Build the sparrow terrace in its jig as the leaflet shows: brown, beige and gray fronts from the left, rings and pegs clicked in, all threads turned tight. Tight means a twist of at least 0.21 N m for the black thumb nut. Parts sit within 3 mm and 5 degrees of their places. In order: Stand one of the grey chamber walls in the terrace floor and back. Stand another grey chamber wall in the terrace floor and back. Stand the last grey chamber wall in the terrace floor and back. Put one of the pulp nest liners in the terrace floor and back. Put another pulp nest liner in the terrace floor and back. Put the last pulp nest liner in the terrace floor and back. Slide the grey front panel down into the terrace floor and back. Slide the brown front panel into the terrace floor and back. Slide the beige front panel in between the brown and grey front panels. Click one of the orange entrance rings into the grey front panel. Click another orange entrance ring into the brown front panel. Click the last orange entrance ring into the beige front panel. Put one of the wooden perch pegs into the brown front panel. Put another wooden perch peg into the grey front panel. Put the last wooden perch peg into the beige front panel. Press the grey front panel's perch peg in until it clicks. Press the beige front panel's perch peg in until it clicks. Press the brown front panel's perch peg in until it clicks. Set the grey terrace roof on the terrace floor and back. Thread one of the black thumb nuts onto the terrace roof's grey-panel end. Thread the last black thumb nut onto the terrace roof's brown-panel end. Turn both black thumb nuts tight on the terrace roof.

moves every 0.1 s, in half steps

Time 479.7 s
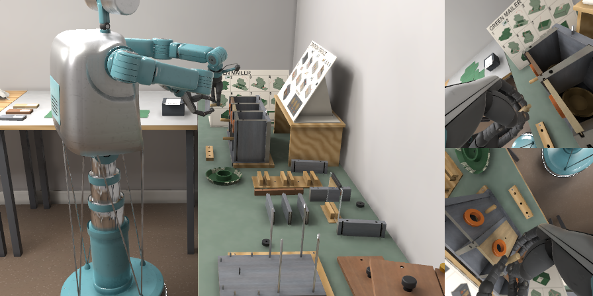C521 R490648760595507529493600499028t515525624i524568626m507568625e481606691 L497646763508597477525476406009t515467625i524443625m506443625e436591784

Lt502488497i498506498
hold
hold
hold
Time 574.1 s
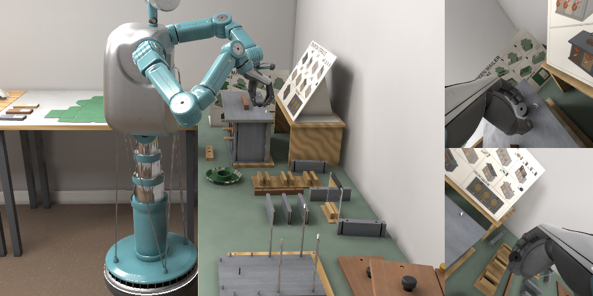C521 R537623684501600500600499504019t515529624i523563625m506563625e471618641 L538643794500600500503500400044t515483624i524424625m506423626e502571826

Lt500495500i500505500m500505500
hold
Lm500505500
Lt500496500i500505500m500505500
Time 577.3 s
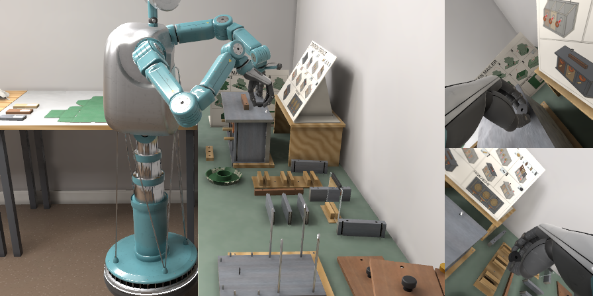C521 R537623684501600500600499504019t515529624i525563625m506563625e471618641 L545642793500600500503500400019t515472624i524438625m506438626e503572820

hold
R503500511500486500500
R506502525500470500500
R508504537500456500500
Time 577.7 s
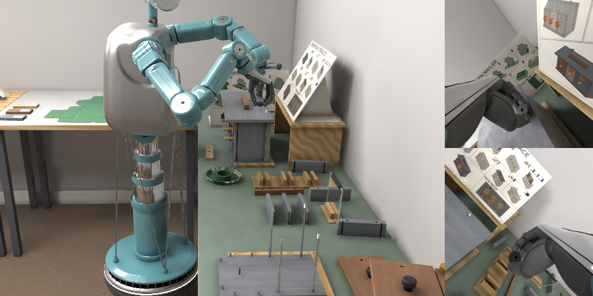C521 R538624687501600500598499518019t515529624i525563625m506563625e472618642 L545642793500600500503500400019t515472624i524438625m506438626e503572820

R511506542500446500500
R511506545500442500500
R510506547500442500500
R510506547500442500500
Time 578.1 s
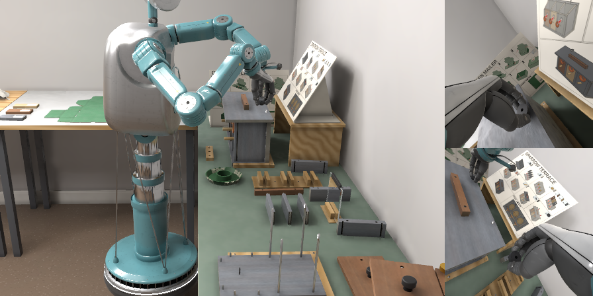C521 R540625697500600500583500556019t515529624i525563625m506563625e476619645 L545642793500600500503500400019t515472624i524438625m506438626e503572820

R511506548500442500500
R513504547500442500500
R511504545500442500500
R511506545500442500500
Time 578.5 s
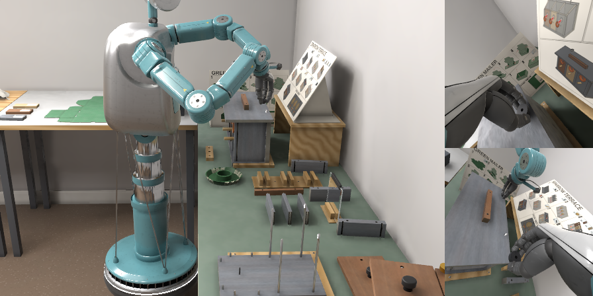C521 R542626707500600500552500585019t515529624i525563625m506563625e483618651 L545642793500600500503500400019t515472624i524438625m506438626e503572820

R510506547500442500500
R510506547500442500500
R511506545500444500500
R511506545499444499500
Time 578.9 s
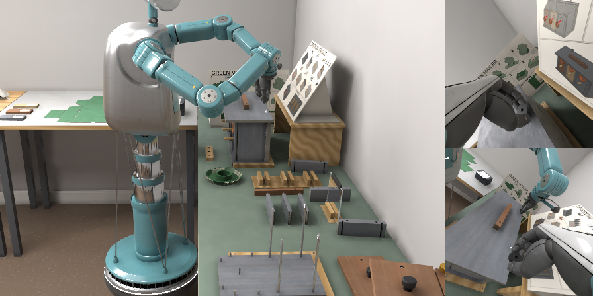C521 R545628716500600500513500599019t515529624i525563625m506563625e492616661 L545642793500600500503500400019t515472624i524438625m506438626e503572820

R510504547499442499500
R510504547500442500500e542468554
R510504547500442500500e540456548
R511506545500444500500e537452551
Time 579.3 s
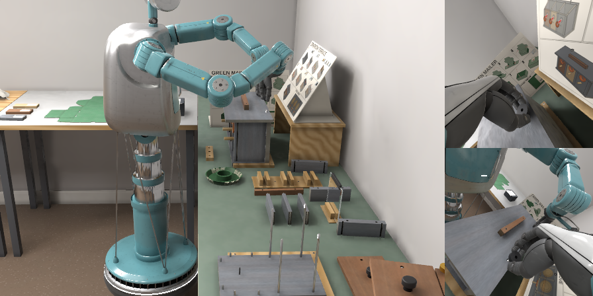C521 R547629726500600500470500596019t515529624i525563625m506563625e500610672 L545642793500600500503500400019t515472624i524438625m506438626e503572820

R511506542500448500500e532452555
R508518531499462499500e521468541
R504526518500478497500e510488521
R501522507501490499500
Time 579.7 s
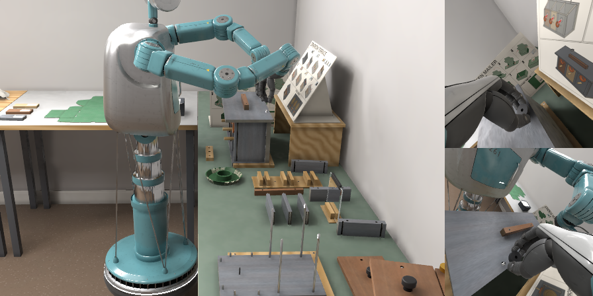C521 R548632732500600500449500586019t515529624i525563625m506563625e505603680 L545642793500600500503500400019t515472624i524438625m506438626e503572820

hold
R500500500500500500500
hold
Rt503525491
R500500500
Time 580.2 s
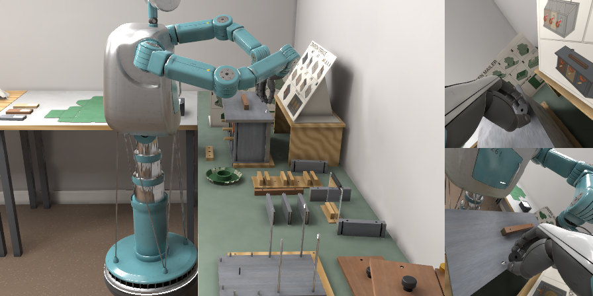C521 R548633732500600500448500585019t515529624i525563625m506563625e505603681 L545642793500600500503500400019t515472624i524438625m506438626e503572820

R500504500 Lt504474491i498513495
R500518500
R499534499
R499536499499500501500
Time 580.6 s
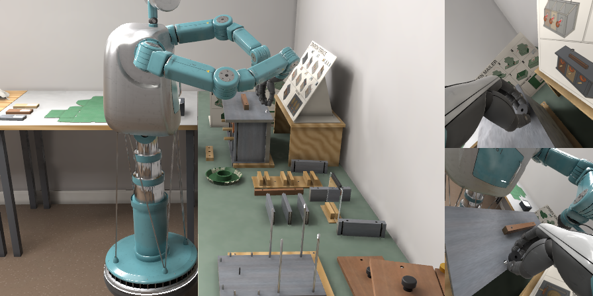C521 R548637732500600500448500585019t516529624i525563625m506562625e504605680 L545642793500600500503500400019t516472624i524439625m506439625e503572820

R500528500
R499520501
R500516500
R500510500
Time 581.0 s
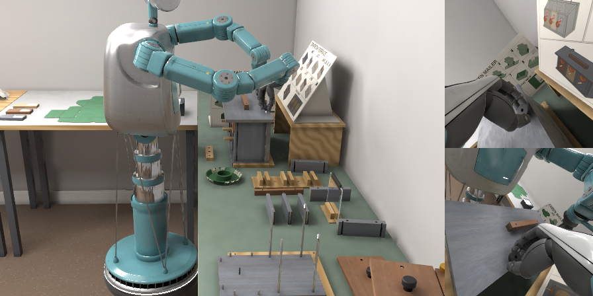C521 R548641731500600500448500585019t516529624i525563625m506562625e504607681 L545642793500600500503500400019t516472624i524439625m506439625e503572820

hold
hold
hold
R500502500 L500502500
R500504500500504500500 L501504499500506500500
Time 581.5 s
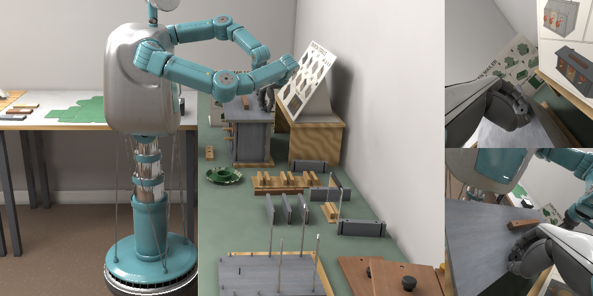C521 R548642732500600500448500586019t516529624i525562625m506562625e504607681 L545642793500600500502500400019t516472624i524439625m506439625e503572820

R500504500500526500500 L501504499500528500500
R500502500500556500500 L500504500500556500500
R500502500499584499500 L500504500500584500500
R500502500500604500500 L503504500500604500500e483464562
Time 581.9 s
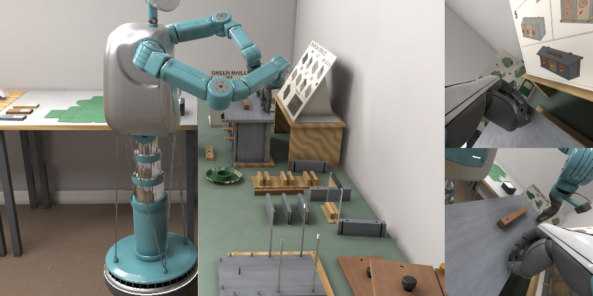C521 R548642731500600499491501600019t516529624i525562625m506562625e499612672 L545642793501600500458501409019t516472624i524439625m506439625e502569827

R500502500501614499500t501525491i497488496 L500504500501614501500
R500502500501616499500 L500504500501616501500e472474582
R500502500501614499500 L500504500500616503500
R500502500501614499500 L500504500500616503500e462496592
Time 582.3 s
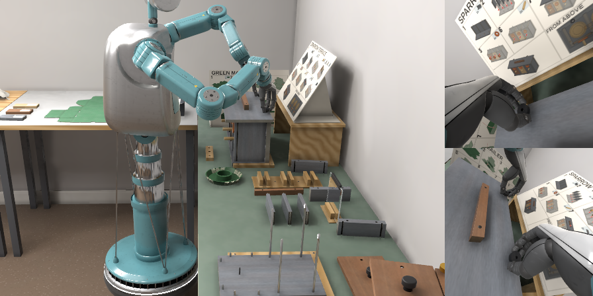C521 R548642731500600499567501575019t515529624i524562625m506563625e491618661 L546642793500600501405500469019t517472624i524438625m506439625e496563843

R500502500501614499500 L499504499499616501500
R500502500501612499500 L497504500500612500500e460500571
R500502500500594500500 L497504500500594500500e472490540
R500500500500574500500 L497506500500574500500t501474491m500511495
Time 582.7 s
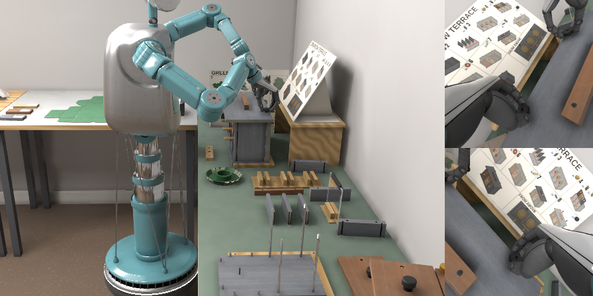C521 R548642731500600500598500518019t515529624i524562625m506563625e492622667 L546642793501600501406500534019t517472624i524438625m506439625e488562857

R500500500499562499500 L497504500499562501500e489486508
R499500501499558499500 L497504500500560503500
R500500500500556500500 L499504501501558501500e497530520
R500500503499556501500e520490542 L500504500500556500500e500570534
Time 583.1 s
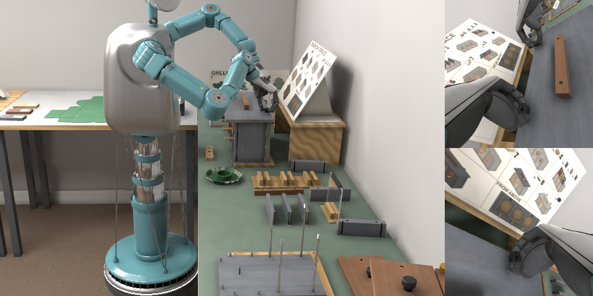C521 R548643731500600501595500470019t515529624i524563625m506563625e495624677 L546642793501600501432500573019t517472624i524438625m507438625e487563860

R499500504499554501500e537442517 L499504501500556500500e501584530
R499502504500556500500e549394501 L499504501500560500500e506586517
R499502501500572500500e555360516 L499504501501576501500e514596497
R500502500501590501500e548360545 L499504501499592501500e527594470
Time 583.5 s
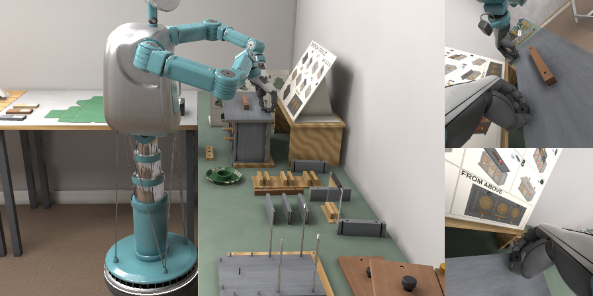C521 R548643732500600500571500429019t514529624i524563625m506564625e504605680 L546642793501600502474499597019t517472624i524438625m507438625e488581863

R500502500501602501500e534380571 L500504503499604501500
R500500500500610500500e518410583 L499504501499610501500
R500500500500600500500e508440579 L499504501501602501500t500476491i497515495
R500500500500582500500e501466561 L499504501501584501500
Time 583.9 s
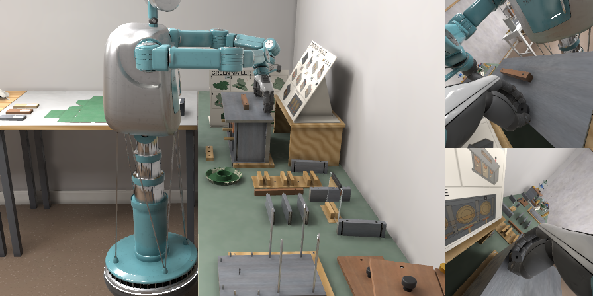C521 R548643732500600499505499400019t515529624i524563625m506563625e509585696 L546642792501600500545500589019t516471624i525437625m507438625e497589848

R500500500500552500500 L499502501500554500500
R500500500500522500500 L500502503500524500500
hold
hold
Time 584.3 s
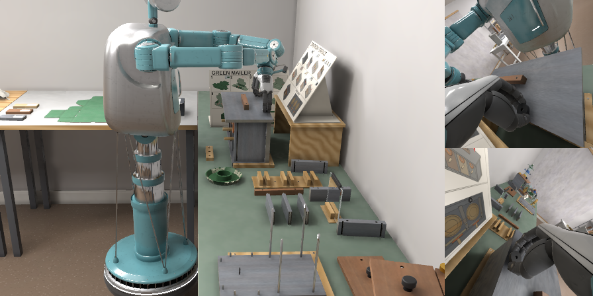C521 R548643731500600499489499401019t515529624i524563625m506563625e509584701 L545642793500600500559500580019t515472624i524438625m507438625e500589841

R500498500t502516495i498492497m500491496e499488499 Lt501484495i498509497m500508497
R500496500t500504499i500498499m500498499e500484503 L501498501t500496499i499502499m500502499
R500494500t500499500i500501500m500501500e500484503 L501496501t500501500i500499500m500499500
R500492500500496500500t500499500i500501500m500502500e500484500 L501496501500496500500t500501500i500499500m500499500
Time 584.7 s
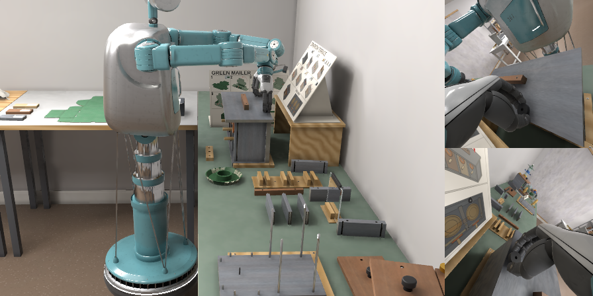C521 R548642731500600499489499401022t515527624i525564625m506564625e509582701 L545642793500600500559500580022t515473624i524436625m507436626e500589840

R500494503500474500500t500499500i500502500m500502500e496466487 L499496501500472500500t500502500i500499500m500499500
R500498500500444500500t500498500i500502500m500502500 L499498501501444499500t500502500i500498500m500498500
R500498500500416500500i500503500m500503500e496462450 L499500501501416499500t500503500i500497500m500498500
R500500500501398501500 L500500500500398500500t500502500m500498499
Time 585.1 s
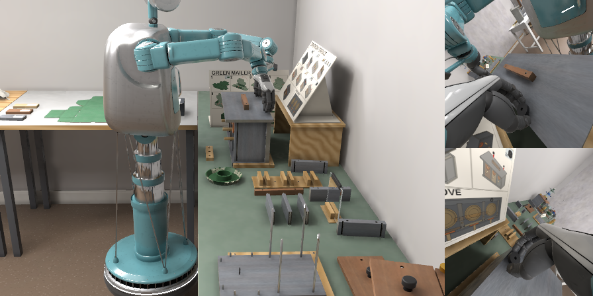C521 R548641732500600499535499406027t515525624i525567625m506567625e508575695 L545642793501600502518498598028t515475624i525433626m507432626e496589852

R500500500501398501500m500501500 L501498499497396500500t500501500
R499500499500404500500 L500498497496402499500e459462561
R500500500500414500500 L499500499499412499500i500501500m500501500
R500500500500422500500 L497500500499422499500t500499500i499500500m500499500
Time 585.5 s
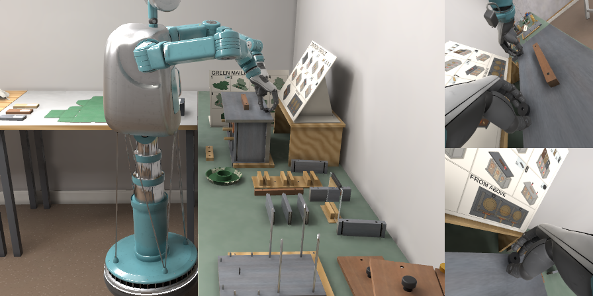C521 R548641732500600500586500449028t515525625i524568625m506568625e506571680 L546642793501600502452499588029t515476624i525432626m507432625e487582865

R500500500501428501500 L499500499497426500500
R500500500501430501500i499501500 L499500499497428500500m500499500e496458499
R500500500500428500500 L500500500499426501500
R499500499500426500500t500501500e475500443 L500500500500424500500
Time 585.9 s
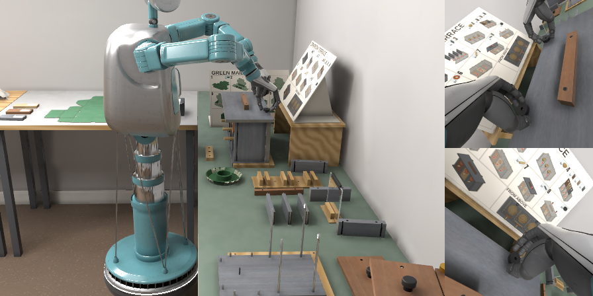C521 R548641732500600500600500492029t515525625i524568625m506568625e501571667 L545642793500600501418499557028t515475624i524432626m507431625e486574865

R499502499499422501500 L501498499499420499500
R500502500499416501500 L501498499499414499500
R500504500500412503500 L503500500499410499500
R501500499501416501500e483496475 L503500500500416497500e535494442
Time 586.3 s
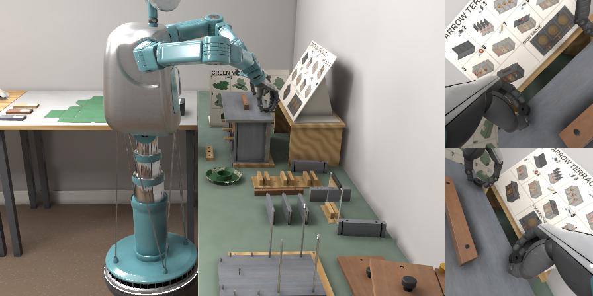C521 R548642732499600499587501550028t515526624i524569625m506568625e496571657 L545642793500600500400500500028t515475624i524432626m507431625e491574858

R503498497503424500500 L501500499501424499500
R503498500501430499500 L500500500500430500500
R501500501500428500500e504554493 L500502500499428501500
R500500503499422501500e510582501 L500500500500424500500
